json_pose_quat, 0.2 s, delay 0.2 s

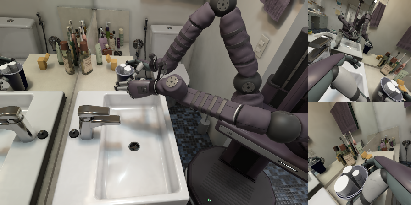R 265 -750 100, 74 -42 -52, -49 -87 1, 84, tips 14 -11 140, 21 89 140, 4 88 140, -12 84 136, -27 86 121. L 370 -613 172, -41 -74 -53, -87 49 0, 108, tips 15 20 139, 23 -104 140, 7 -103 140, -9 -32 70, -22 -32 62. Camera 920 -122 741, -62 -40 -68, -61 78 10
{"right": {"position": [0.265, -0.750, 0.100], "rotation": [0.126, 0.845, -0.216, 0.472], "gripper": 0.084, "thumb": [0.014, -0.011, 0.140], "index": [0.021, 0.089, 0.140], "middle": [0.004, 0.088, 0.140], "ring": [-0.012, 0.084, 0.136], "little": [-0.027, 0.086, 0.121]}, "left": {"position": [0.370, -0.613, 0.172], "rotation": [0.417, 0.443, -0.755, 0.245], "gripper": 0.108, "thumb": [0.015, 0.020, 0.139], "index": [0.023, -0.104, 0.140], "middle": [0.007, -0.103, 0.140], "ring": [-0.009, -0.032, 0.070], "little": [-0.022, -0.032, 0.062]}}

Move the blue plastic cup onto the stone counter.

{"right": {"position": [0.251, -0.724, 0.089], "rotation": [0.096, 0.856, -0.165, 0.481], "gripper": 0.069, "thumb": [0.017, 0.001, 0.142], "index": [0.020, 0.082, 0.140], "middle": [0.004, 0.084, 0.140], "little": [-0.028, 0.086, 0.121]}, "left": {"thumb": [0.015, 0.019, 0.139], "ring": [-0.009, -0.032, 0.069]}}
